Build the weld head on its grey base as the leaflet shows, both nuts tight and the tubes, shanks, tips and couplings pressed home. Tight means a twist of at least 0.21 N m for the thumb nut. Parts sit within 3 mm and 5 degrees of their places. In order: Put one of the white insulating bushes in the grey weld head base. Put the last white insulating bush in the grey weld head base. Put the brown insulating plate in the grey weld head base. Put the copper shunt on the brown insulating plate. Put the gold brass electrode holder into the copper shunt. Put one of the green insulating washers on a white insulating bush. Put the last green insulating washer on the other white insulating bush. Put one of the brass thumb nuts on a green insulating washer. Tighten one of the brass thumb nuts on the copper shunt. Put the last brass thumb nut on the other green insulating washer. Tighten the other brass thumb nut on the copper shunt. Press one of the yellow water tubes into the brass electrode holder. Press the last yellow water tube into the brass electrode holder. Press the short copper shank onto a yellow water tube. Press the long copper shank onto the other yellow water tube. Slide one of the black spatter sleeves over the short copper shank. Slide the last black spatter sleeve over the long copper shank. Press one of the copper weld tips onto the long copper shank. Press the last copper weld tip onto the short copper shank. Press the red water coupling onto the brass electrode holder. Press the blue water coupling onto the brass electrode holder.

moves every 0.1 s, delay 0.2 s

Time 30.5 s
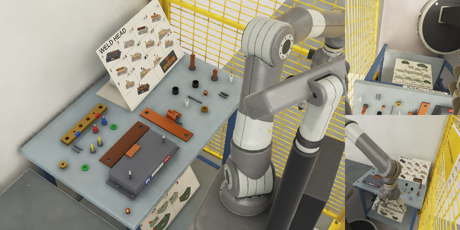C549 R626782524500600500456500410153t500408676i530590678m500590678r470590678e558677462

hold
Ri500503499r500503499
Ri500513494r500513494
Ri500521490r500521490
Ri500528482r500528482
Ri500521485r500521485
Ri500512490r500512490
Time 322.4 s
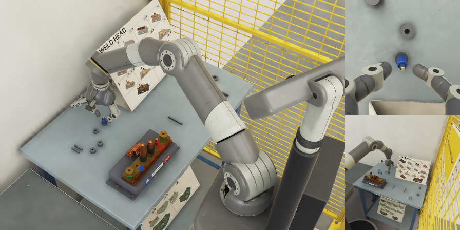C549 R433849551494600503412493546031t500472676i530624657m500525678r470622659e506727502

hold
hold
R500500500
hold
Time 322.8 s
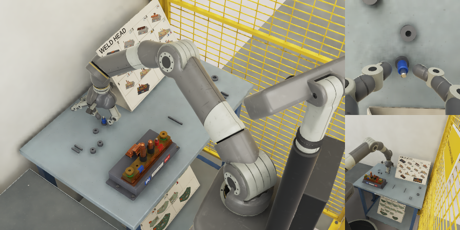C549 R433852551493600503412493546031t500472676i530624657m500525678r470622659e506728502

Rt500504500m500496500r500502498
Rt500505500
Rt500505500m500496500
Rt500505500m500496500r500503497
Rt500505500m500496500
Rt500505500m500496500
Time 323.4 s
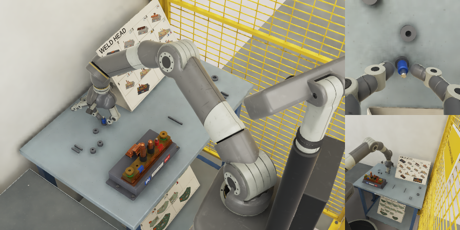C549 R433852551493600503412493546020t500477676i530624657m500521678r470621660e506728502

Rt500505500m500496500
Rt500505500m500496500
Rt500501500m500499500
Rt500508497i500497503m500487495r500502498
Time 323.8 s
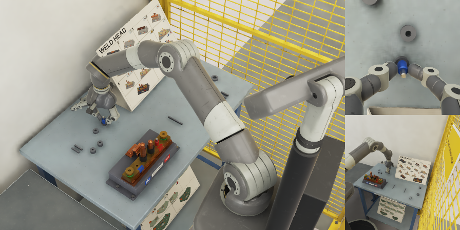C549 R433851551493600503412493546013t500481676i530624657m500518678r470621660e506728502

Rt500516492i500493506m500474487r500498501
Rt500523489i500493506m500465481r500495504
R500499500t500522489i500492506m500467482r500493505
R500492500i500492506m500467483r500495504
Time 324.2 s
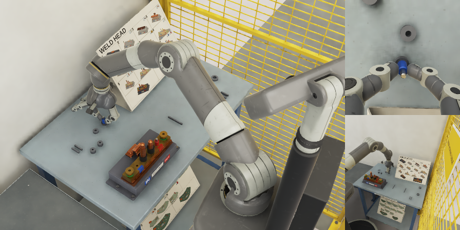C549 R433852551493600503412493546010t500483675i530619661m500516677r470616665e506728502

R500484499i500492506r500496502
R499476495i500492505e507486496
R498470489i500492505
R497467478i500492505r500502499
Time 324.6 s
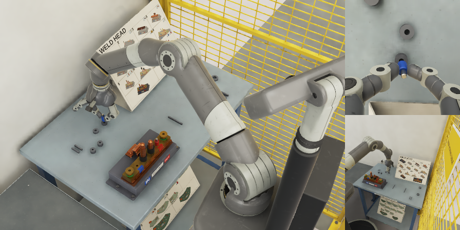C549 R433845550493600504412492546009t500484675i530611668m500516677r470606671e508724501

R496467466i500492505
R497471458i500492505
R500476455500500500500
R504480454
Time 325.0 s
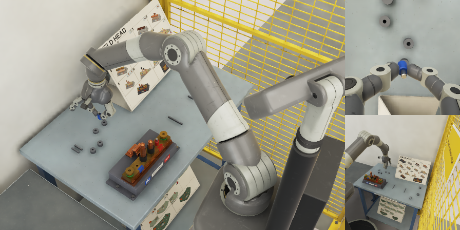C549 R432831537493600504412492546009t500484675i530601674m500516677r470607671e510711493

R509483453
R514487454
R519490455
R525493457
